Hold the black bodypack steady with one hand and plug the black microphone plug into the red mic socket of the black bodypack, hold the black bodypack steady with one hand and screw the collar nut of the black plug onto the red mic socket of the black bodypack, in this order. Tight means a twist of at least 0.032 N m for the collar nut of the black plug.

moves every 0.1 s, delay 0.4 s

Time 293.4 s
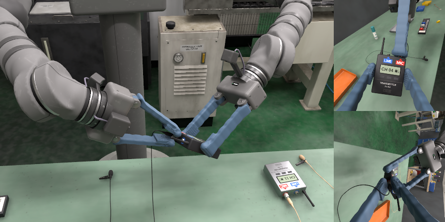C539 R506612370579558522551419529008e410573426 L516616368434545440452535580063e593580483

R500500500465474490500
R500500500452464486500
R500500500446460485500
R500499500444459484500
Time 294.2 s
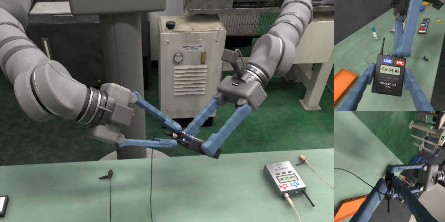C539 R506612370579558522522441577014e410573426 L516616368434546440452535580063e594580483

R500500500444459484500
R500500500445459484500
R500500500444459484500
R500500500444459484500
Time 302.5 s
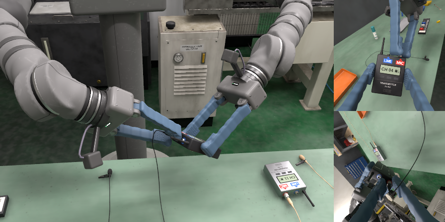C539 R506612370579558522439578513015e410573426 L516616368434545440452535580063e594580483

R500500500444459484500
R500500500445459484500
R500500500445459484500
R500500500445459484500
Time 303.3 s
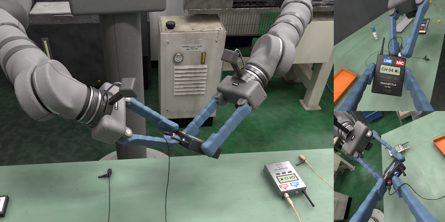C539 R506612370578558522509525404015e410573426 L516616368434545440452535580063e594580483

R500500500480485494500
hold
R500499500499499500493
hold
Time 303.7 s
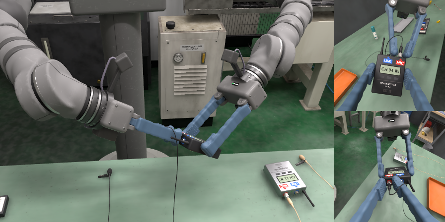C539 R506612370578558522554453431015e410574426 L516616368434545440452535580063e594580483

hold
R500500501500500500500
hold
hold
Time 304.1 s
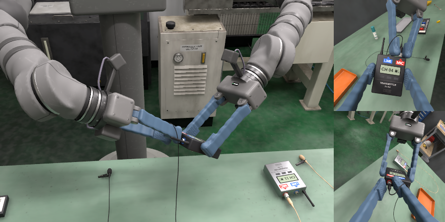C539 R506612370579558522560439448015e410574426 L516616368434545440452535580063e594580483

hold
hold
hold
R500500500518513505500
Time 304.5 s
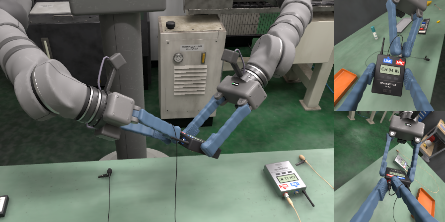C539 R506611370578558522560439448009e410574426 L516616368434545440452535580063e594580483

R500500500536527510500
R500500500551537514500
R500500500555540516500
R500500500556541516500e503502501
R500500500556541516500
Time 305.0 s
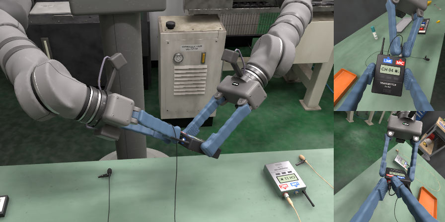C539 R506612370579558522557446438009e410574426 L516616368434545440452535580063e594580483

R500500500555541516500
R500500500555541516500
R500500500555541516500
R500500500556541516500
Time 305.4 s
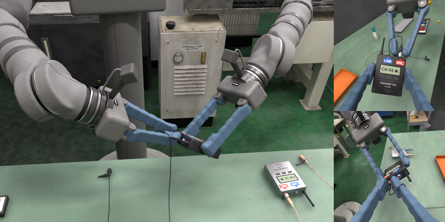C539 R506611370578558522522507403009e410573426 L516616368434545440452535580063e594580483

R500500500556541516500
R500500500556541516500
R500500500555541516500
R500500500556541516500
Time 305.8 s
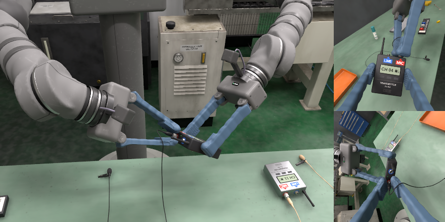C539 R506612370579558522473565429009e410574427 L516616368434545440452535580063e594580483

R500500500556541517500
R500500500556541517500
R500500500556541517500
R500500500555541516500
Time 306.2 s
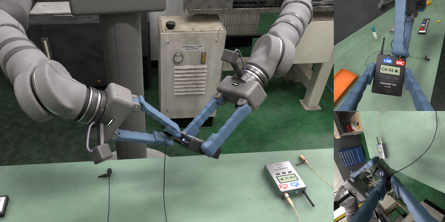C539 R506612370579557522441581501009e410574427 L516616368434546440452535580063e593580483

R500500500555541516500
R500500500556541516500
R500500500556541516500
R500500500556541516500
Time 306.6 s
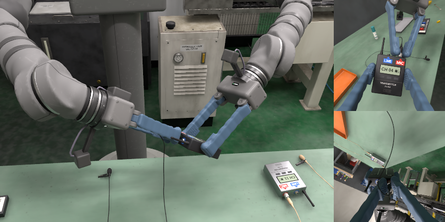C539 R506611370578558522447543573009e410573426 L516616368434545440452535580063e593580483

R500500500555541516500
R500500500556541516500
R500500500556541516500
R500500500553539515500
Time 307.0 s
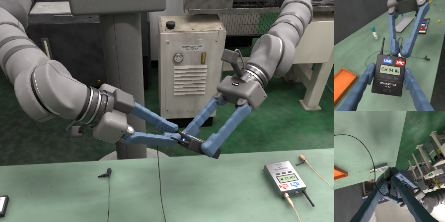C539 R506611370579558522483486597009e410573426 L516616368434546440452535580063e593580483

R500500500538528511500
hold
hold
hold
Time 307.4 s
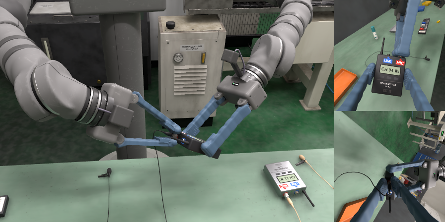C539 R506612370579558522537427557009e410572426 L516616368434545440452535580063e593580483

hold
hold
hold
R500500500500500500506
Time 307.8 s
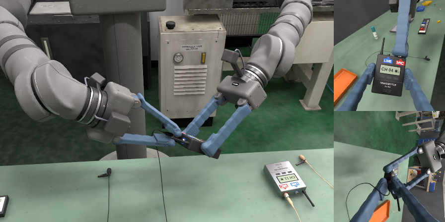C539 R506612370579558522551419529009e410572426 L516616368434545440452535580063e593580483

hold
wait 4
R500500500497498499500
R500500500482487495500
R500500500464474490500
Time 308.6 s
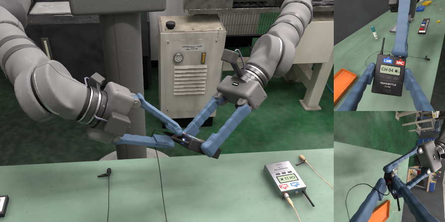C539 R506612370579558522551419529015e410572426 L516616368434545440452535580063e594580483

R500500500451464486500
R500500500446460485500
R499500500445459484500
R500500500444459484500
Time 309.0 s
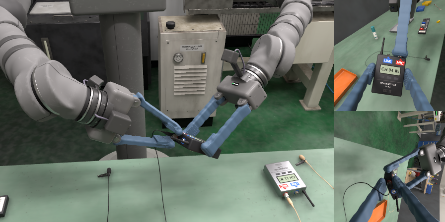C539 R506612370579558522546422541015e410572426 L516616368434545440452535580063e594580483

R500500500444459484500
R500500500444459484500
R500500500444459484500
R500500500444459484500
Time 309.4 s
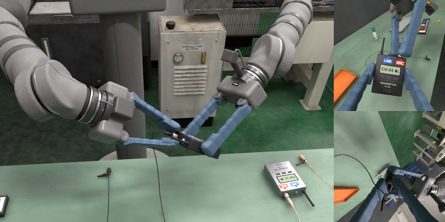C539 R506611370579558522503461592015e410572426 L516616368434545440452535580063e594580483

R500500500444459484500
R500500500444459484500
R500500500445459484500
R500501500445459484500
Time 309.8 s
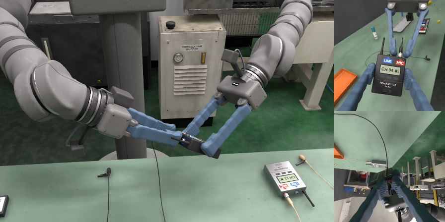C539 R506611370579558522456527586015e410573426 L516616368434545440452535580063e594580483

R500500500444459484500
R500500500444459484500
R500500500444459484500
R500500500445459484500
